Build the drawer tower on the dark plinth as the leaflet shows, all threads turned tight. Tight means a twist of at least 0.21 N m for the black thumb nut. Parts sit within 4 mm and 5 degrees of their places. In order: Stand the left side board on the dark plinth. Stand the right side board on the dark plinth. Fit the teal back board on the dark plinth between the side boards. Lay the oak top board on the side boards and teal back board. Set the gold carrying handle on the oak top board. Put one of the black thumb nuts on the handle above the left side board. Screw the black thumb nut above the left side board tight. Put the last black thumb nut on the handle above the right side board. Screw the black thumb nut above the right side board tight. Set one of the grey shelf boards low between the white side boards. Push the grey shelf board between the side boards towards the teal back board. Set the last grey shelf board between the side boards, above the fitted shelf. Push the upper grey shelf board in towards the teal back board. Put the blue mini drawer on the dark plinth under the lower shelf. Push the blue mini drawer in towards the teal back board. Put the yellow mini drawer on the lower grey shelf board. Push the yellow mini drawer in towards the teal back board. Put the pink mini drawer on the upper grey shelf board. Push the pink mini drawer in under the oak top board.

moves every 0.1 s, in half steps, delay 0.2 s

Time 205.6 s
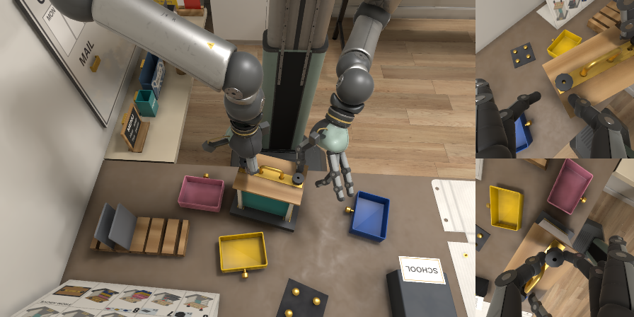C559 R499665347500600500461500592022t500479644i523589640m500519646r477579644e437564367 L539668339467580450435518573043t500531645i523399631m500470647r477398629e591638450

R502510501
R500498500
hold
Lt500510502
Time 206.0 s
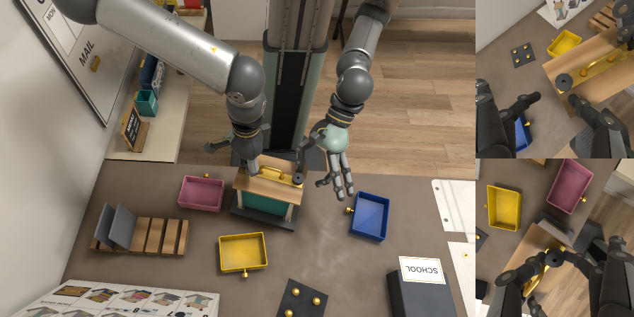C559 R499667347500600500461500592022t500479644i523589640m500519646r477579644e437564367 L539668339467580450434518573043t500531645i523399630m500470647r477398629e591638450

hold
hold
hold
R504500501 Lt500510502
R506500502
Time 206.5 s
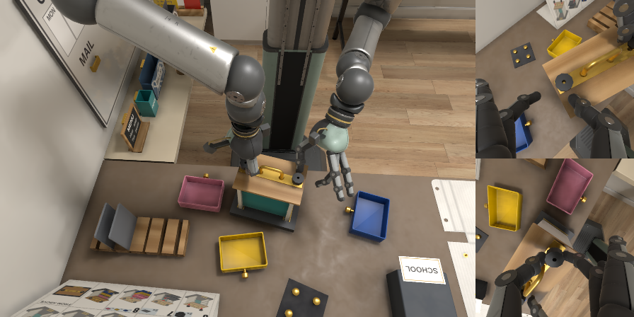C559 R499666347500600500461500592022t500479644i523589640m500519646r477579644e437564367 L539668339467580450434518573043t500531645i523399630m500470647r477398629e591638450

hold
R503500499 Lt500511502
R500500500
hold
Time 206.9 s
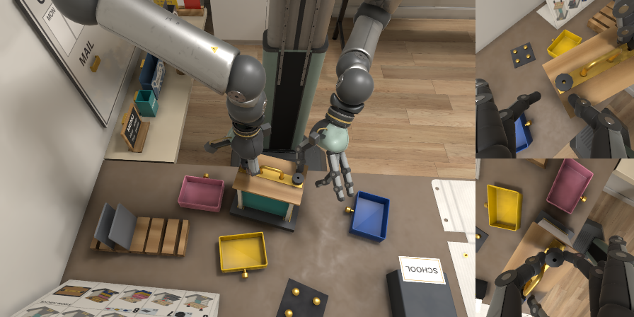C559 R500666347500600500461500592022t500479644i523589640m500519646r477579644e438564367 L539668339467580450434518573043t500531645i523399630m500470647r477398629e591638450

R499500502
hold
R500502504
hold
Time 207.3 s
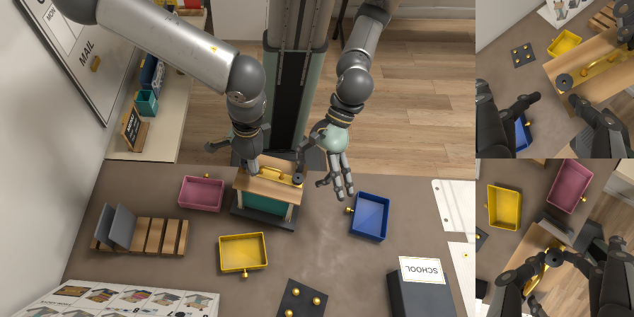C559 R499666347500600500461500592022t500479644i523589640m500519646r477579644e437564367 L539668339467580450434518573043t500531645i523399630m500470647r477398629e591638450

R501500503
R502500501
hold
R500502500 Lt500510502
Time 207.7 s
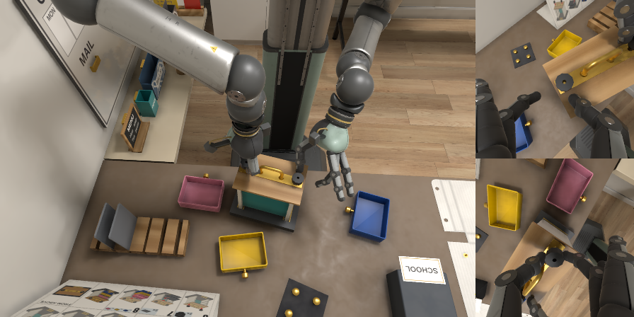C559 R500666347500600500461500592022t500479644i523589640m500519646r477579644e437564367 L539668339467580450434518573043t500531645i523399630m500470647r477398629e591638450

hold
hold
hold
R501506498
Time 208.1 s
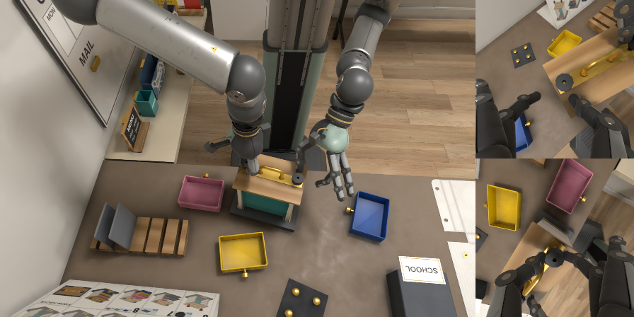C559 R500666347500600500461500592022t500479644i523589640m500519646r477579644e437564367 L539668339467580450434518573043t500531645i523398630m500470647r477398629e591638450

R501510498 Lt500509502
R500498500t500523490r500499501
R500498500 L503522503
hold
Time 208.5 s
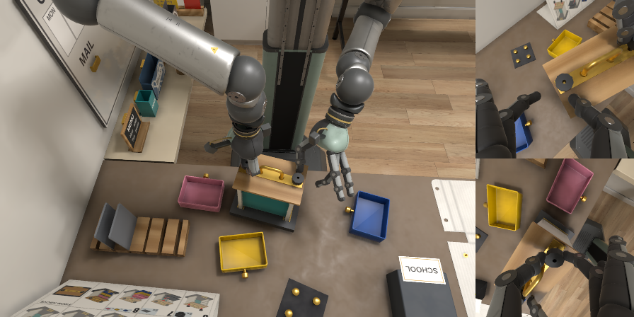C559 R500667347500600500461500592022t500479644i523589640m500519646r477579644e437564367 L539668339467580450434518573043t500531645i523398630m500470647r477398629e591638450

hold
hold
hold
R504500501
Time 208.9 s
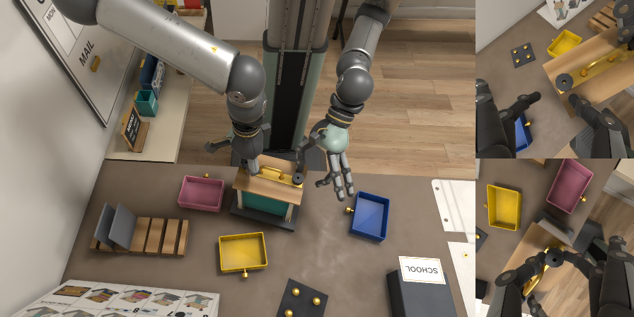C559 R500666347500600500461500592022t500479644i523589640m500519646r477578645e437564367 L539668339467580450434518573043t500531645i523398630m500470647r477398629e591638450

R504500500
R503502497
R500502496 Lt500508502
R496500499
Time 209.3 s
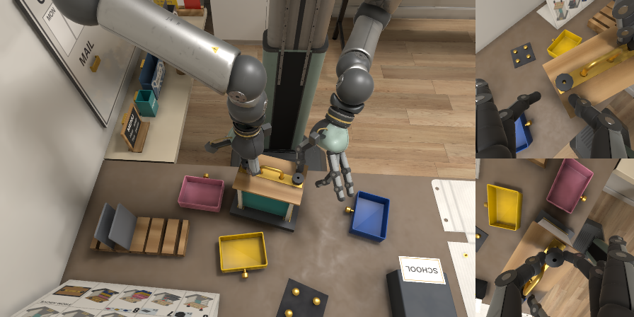C559 R500666347500600500461499592022t500479644i523589640m500519646r477578645e438564367 L539668339467580450434518573043t500531645i523398630m500470647r477398629e591638450

R495502502
R497502503
R498502506
R500502506
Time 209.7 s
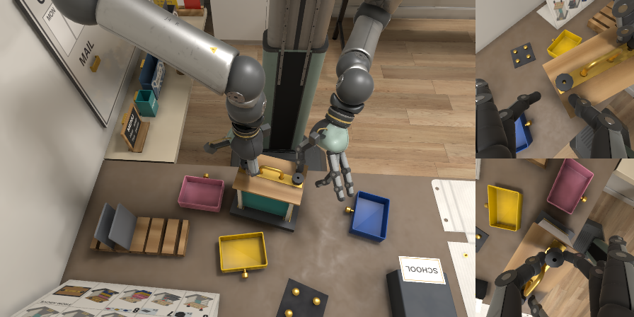C559 R499666347500600500461500592022t500479644i523589640m500519646r477578645e437564367 L539668339467580450434518573043t500531645i523398630m500470647r477398629e591638450

R502502505
R505502504
R506502502
R503502499
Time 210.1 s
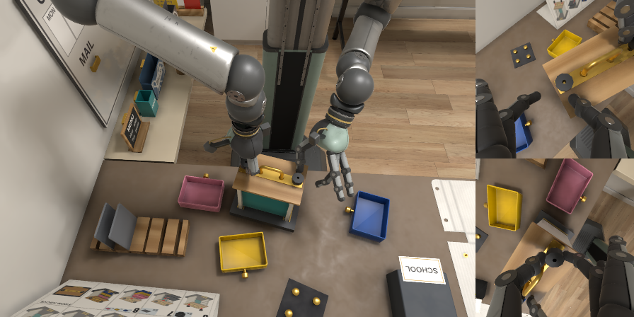C559 R500666347500600500461500592022t500479644i523589640m500519646r477578645e437564367 L539668339467580450434518573043t500531645i523398630m500470647r477398629e591638450

hold
R498502499 Lt500508502
hold
R500502500
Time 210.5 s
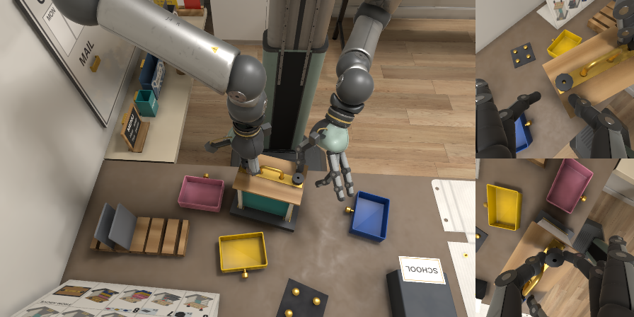C559 R500666347500600500461500592022t500479644i523589640m500519646r477578645e437564367 L539668339467580450434518573043t500531645i523398630m500470647r477398629e591638450

hold
hold
R500506500 Lt500507502
R501512498
R500500500
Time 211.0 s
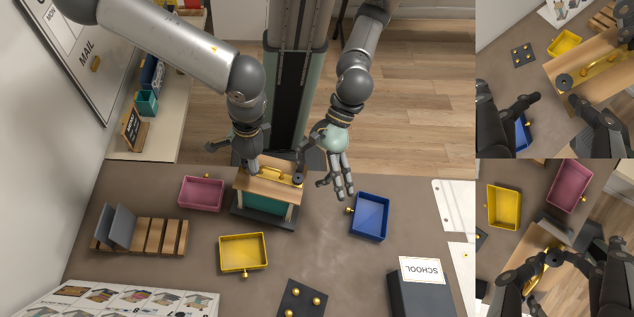C559 R500667347500600500461500592022t500479644i523589640m500519646r477578645e437565367 L539668339467580450434518573043t500531645i523398630m500470647r477398629e591638450

hold
Rt500523490m500464482 Lt500508502
hold
hold
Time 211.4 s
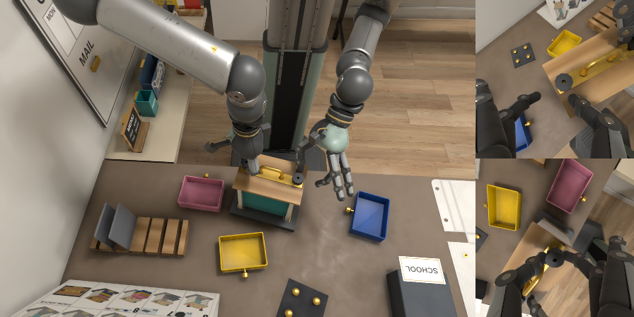C559 R500666347500600500461500592022t500479644i523589640m500519646r477578645e437565367 L539668339467580450434518573043t500531645i523398630m500470647r477398629e591638450

hold
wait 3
R500498500
hold
hold
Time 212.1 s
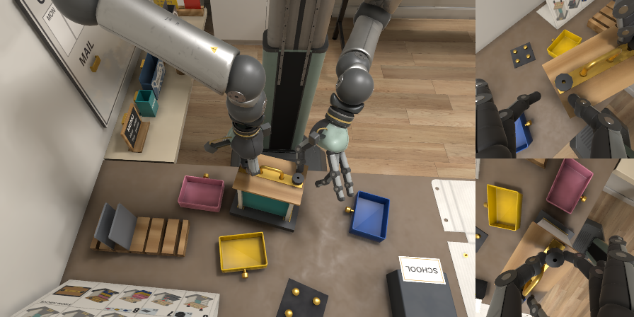C559 R500666347500600500461500592022t500479644i523589640m500519646r477578645e437564367 L539668339467580450435518573043t500531645i523398630m500470647r477398629e591638450

R500496500t500522490m500465482
R501496503
hold
R502502501
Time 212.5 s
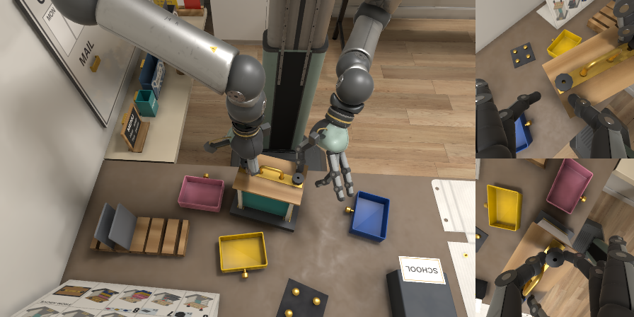C559 R499666347500600500461500592022t500479644i523589640m500519646r477578645e437564367 L539668339467580451435518573043t500531645i523398630m500470647r477398629e591638450

hold
R502502501
R502502501
R502504501
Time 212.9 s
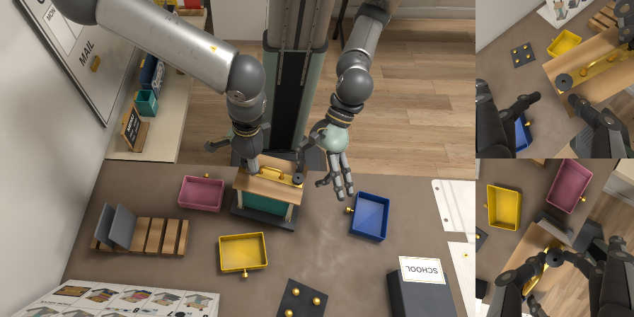C559 R500666347500600500461500592022t500480644i523589640m500519646r477578645e437564367 L539668339467580451435518573043t500531645i523398630m500470647r477398629e591638450

Lt500509502
R499502502m500464481
R499500502
R504498500
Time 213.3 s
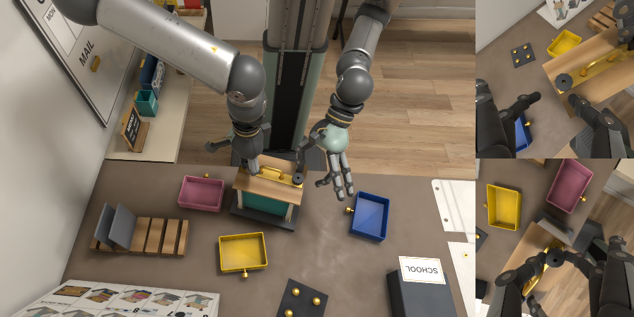C559 R500666347500600500461500592022t500480644i523589640m500519646r477578645e437565367 L539668339467580450434518573043t500531645i523398630m500470647r477398629e591638450

R504500500
R503498499
R501496498
R501498498
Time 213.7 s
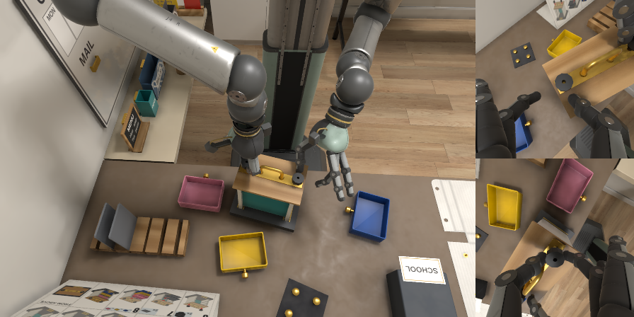C559 R500666347500600500461500592022t500480644i523589640m500519646r477578645e438565367 L539668339467580451435518573043t500531645i523398630m500470647r477398629e591638450

R500502500
hold
R502502501
R502504501
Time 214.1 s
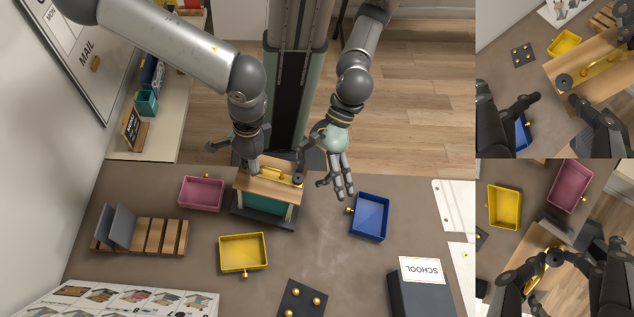C559 R500666347500600500461500592022t500480644i523589640m500519646r477578645e437565367 L539668339467580451435518573043t500531645i523398630m500470647r477398629e591638450

hold
R500502500
R500500500
R497498501
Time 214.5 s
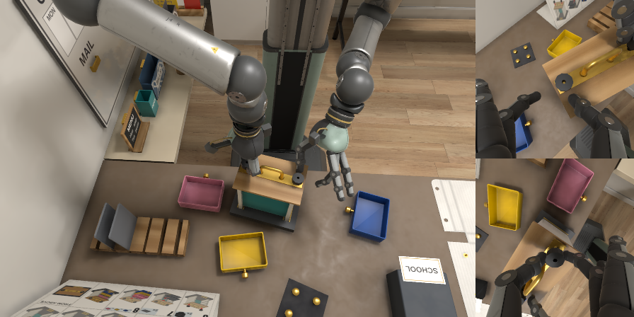C559 R500666347500600500461500592022t500480644i523589640m500519646r477578645e438565367 L539668339467580450434518573043t500531645i523398630m500470647r477398629e591638450

R498498499 Lt500508502
R498498499
R497496501
hold
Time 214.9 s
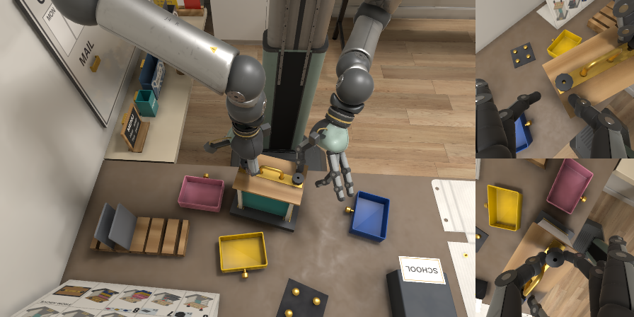C559 R499666347500600500461500592022t500480644i523589640m500519646r477578645e437564367 L539668339467580451435518573043t500531645i523398630m500470647r477398629e591638450

R502500501
R502502501
R502504501
hold
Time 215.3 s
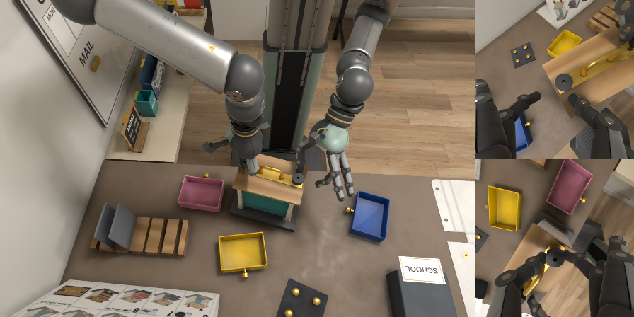C559 R499666347500600500461500592022t500480644i523589640m500519646r477578645e437564367 L539668339467580450434518573043t500531645i523398630m500470647r477398629e591638450

R500502500
R502504501
R504502501
R500502500
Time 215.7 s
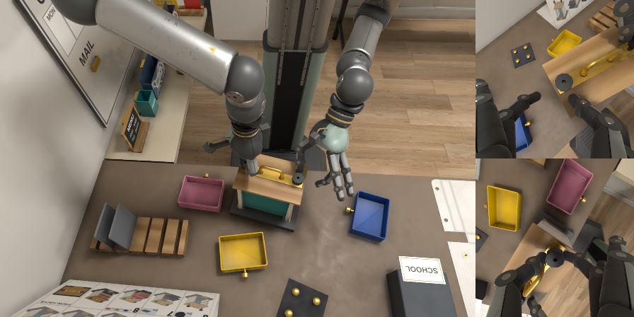C559 R499667347500600500461500592022t500480644i523589640m500519646r477578645e437565367 L539668339467580450434518573043t500531645i523398630m500470647r477398629e591638450

hold
R500502500
hold
R502502501
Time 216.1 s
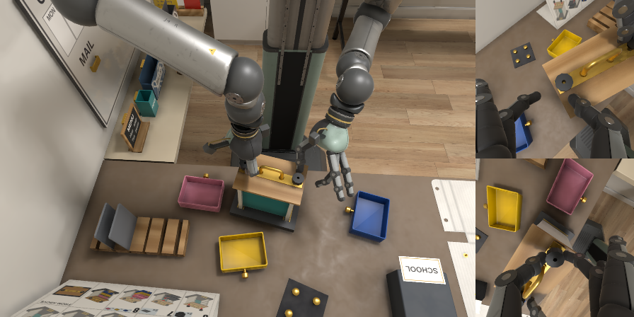C559 R499667347500600500461500592022t500480644i523589640m500519646r477578645e437565367 L539668339467580451435518573043t500531645i523398630m500470647r477398629e591638450

R502502501
R502502501
R502502501
R502502501
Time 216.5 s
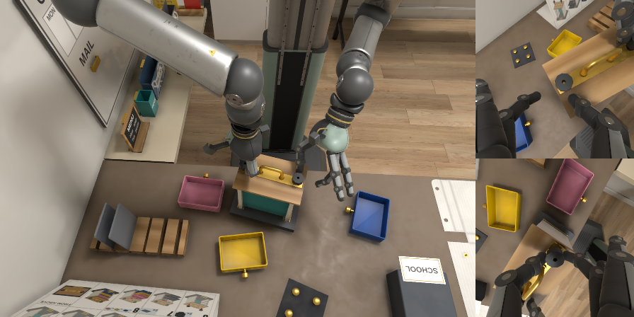C559 R499668347500600500461500592022t500480644i523589640m500519646r477578645e437565367 L539668339467580451435518573043t500531645i523398630m500470647r477398629e591638450

R502502501
R502502501
R502504501
hold
R500504500502500501500
Rm500463480
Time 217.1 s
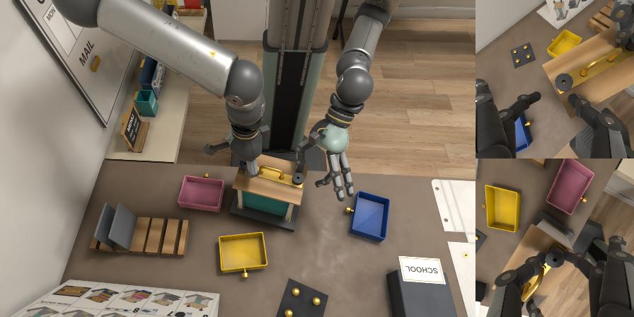C559 R499668347500600500461500592022t500480644i523589640m500519646r477578645e437566367 L539668339467580450434518573043t500531645i523398630m500470647r477398629e591638450

hold
R502502501
R500500500
R500500500
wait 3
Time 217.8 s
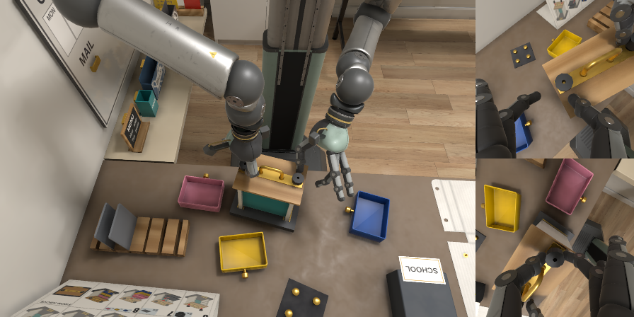C559 R499668347499600501461499592022t500480644i523589640m500519646r477578645e437566367 L539668339467580450434518573043t500531645i523398630m500470647r477398629e591638450

R502500501500504500500
R502502501500526500500
R502502501500548500500
R500502500499560502500
R500502500499562502500e503494497 Lt500508501
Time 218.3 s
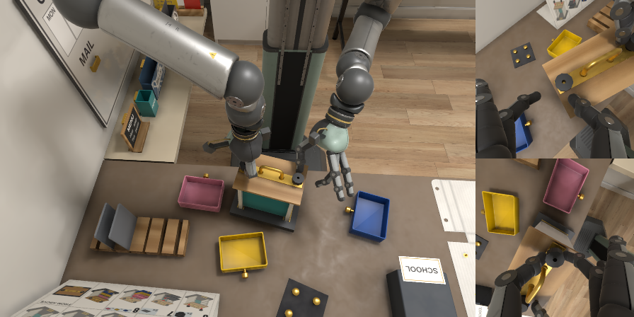C559 R499668347500600502479498598022t500480644i523589640m500519646r477578645e437567368 L539668339467580450434518573043t500531645i523398630m500470647r477398629e591638450

R502502501499562502500e504488495
R502502501497558501500
R500502500500536500500
Lt500508502
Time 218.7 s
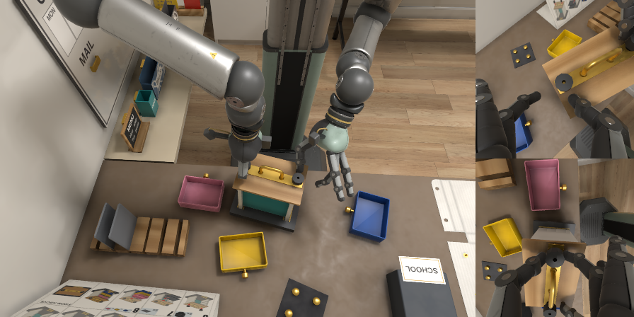C559 R499668347499600501524499597022t500480644i523589640m500519646r477578645e437566367 L539669339467580450434518573043t500531644i523398630m500470647r477398629e591638450

R502502501500502500500 L505522504
R502502501
hold
R502500501
Lt500508503
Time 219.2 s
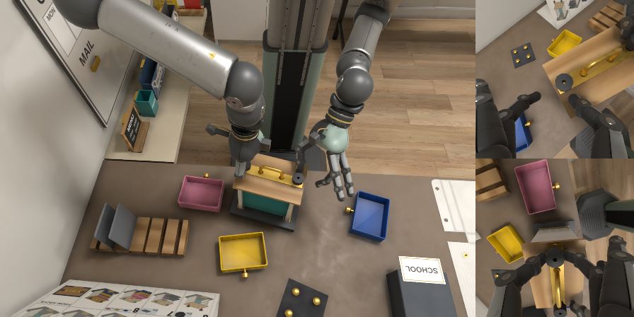C559 R499668347500600502529499596022t500480644i523589640m500519646r477578645e437567367 L539668339467580450434518573043t500531645i523398630m500470647r477398629e591638450

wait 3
Lt500508502
L503524503
hold
Rt500518493m500469485
Rt500507498m500487496
Rt500499500m500500501
Rm500501500
R500502500
Rt500500499m500500499
Rt500498500m500502500 L503522503
Rt500494500i500504497m500505500r500507496
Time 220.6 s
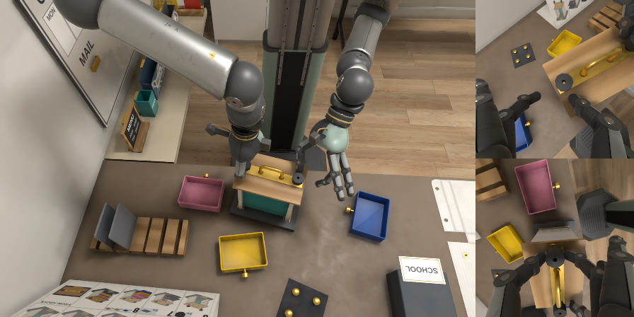C559 R499668347500600502529499596026t500477644i523589640m500522647r477578645e437567367 L539668339467580450434518573043t500531645i523398630m500470647r477398629e591637451

Rt500493501i500507495m500506500r500514492
Rt500496501i500507494m500504500r500516491
Ri500507494m500501500r500516490
R502498501498500499500r500511492
R498500499496500499500
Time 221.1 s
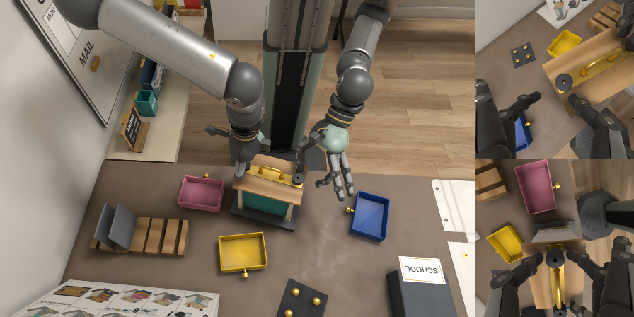C559 R499668347500600502529499596037t500472645i523595636m500527647r477593637e437567368 L539668339467580450434518573043t500531645i523398630m500470647r477398629e591638450

R478500489r500504496
R459500479
R484500481r500503497 Lt500508501
R525500491r500502498
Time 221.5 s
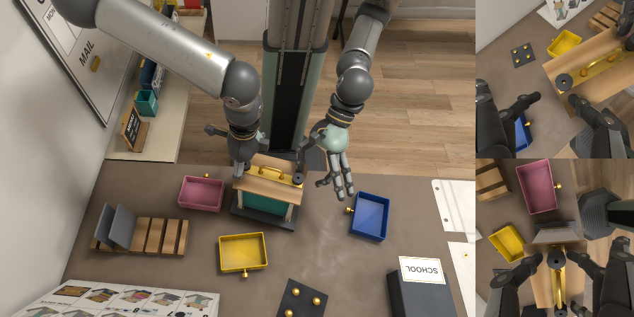C559 R497668346500600500529500596037t500472645i523594636m500527647r477600631e435567369 L539668339467580450434518573043t500531645i523398630m500470647r477398629e591638450

R548498487m500497499
R553496480m500495499
R547498512m500491499 L506522502
R533500558m500490498r500503498 Lt500510502
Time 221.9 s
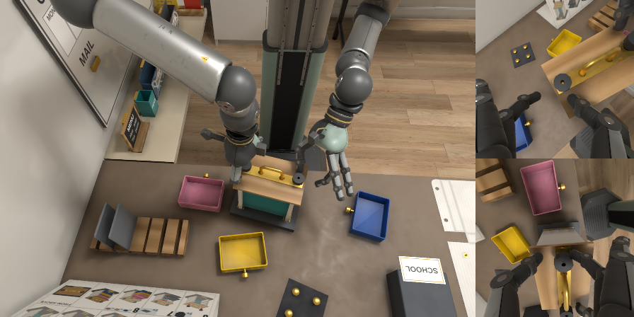C559 R498669343500600500529499596043t500472645i523594636m500533648r477599633e437567367 L539669339467580450435518573041t500529644i523398630m500470647r477398629e591638450

R501500556m500498500
R464498525m500501500r500504496
R451500515r500503497 Lt500508503
R448502523e460490525 Lt500507503
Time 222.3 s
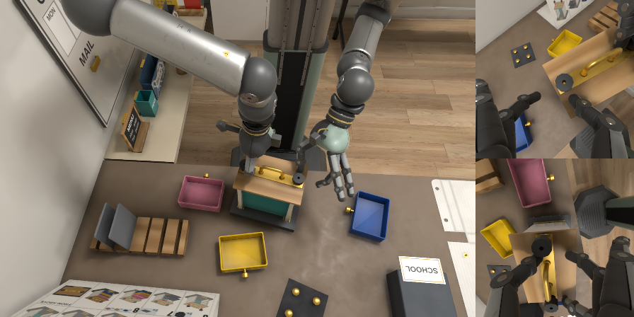C559 R504668350501600499529500596036t500471645i523594636m500525646r477600632e437568368 L539668339466580450434518573044t500532644i523398630m500470647r477398629e591637451

R459502490t500507499 Lt500506503
R473500444t500508498
R502500445t500504499
R536500473t500501500 Lt500509502
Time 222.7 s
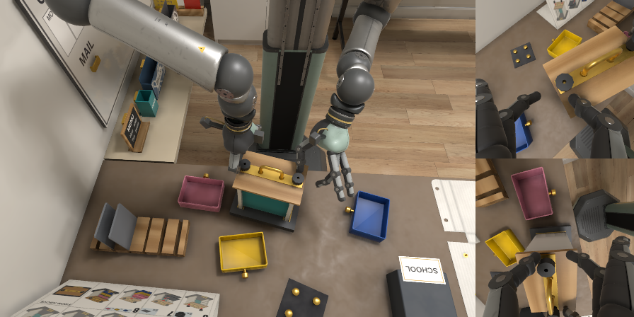C559 R495669350500600500529500596039t500469645i523594636m500526646r477602629e432567371 L539668339467580450434518573043t500531645i523398630m500470647r477398629e591637451

R551498486499500502500t500499500
R553498480 Lt500511502
R542500512m500493499
R531500557m500492499 Lt500512502
